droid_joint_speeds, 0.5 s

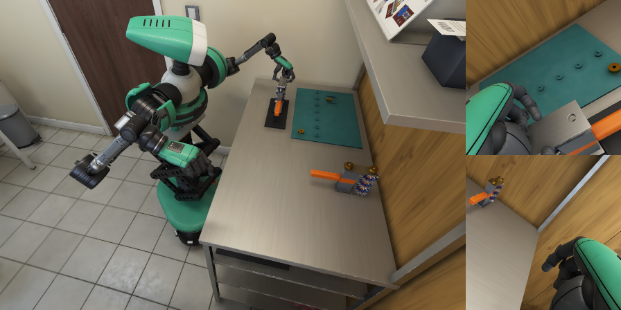R joints 165 114 -112 131 -90 79 -172, 413 -366 256, 29 9 -95, 92 25 31, 39, tips 15 10 125, 16 84 126, 7 44 74, -10 40 66, -21 39 59. L joints -12 59 59 131 75 -95 31, 390 417 169, 3 -17 -98, -97 -25 1, 22, tips 16 -21 107, 17 -71 108, 7 -45 62, -10 -43 56, -22 -41 51. Torso joints 179. Base. Camera 741 -727 815, -35 61 -71, 87 49 -1

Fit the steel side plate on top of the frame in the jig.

[0.00, 0.00, 0.00, 0.00, 0.00, 0.00, 0.00, 0.59, 0.000, 0.000, 0.000, 0.000, 0.000, 0.000, 0.000, 0.000, 0.000, 0.000, 0.000, 0.000, 0.000, 0.000, 0.000, -0.02, -0.04, -0.02, 0.01, -0.03, 0.03, -0.02, 0.93, 0.000, 0.000, 0.000, 0.000, 0.000, 0.000, 0.000, 0.000, 0.000, 0.000, 0.000, 0.000, 0.000, 0.000, 0.000, 0.000, 0.000, 0.000, 0.000]
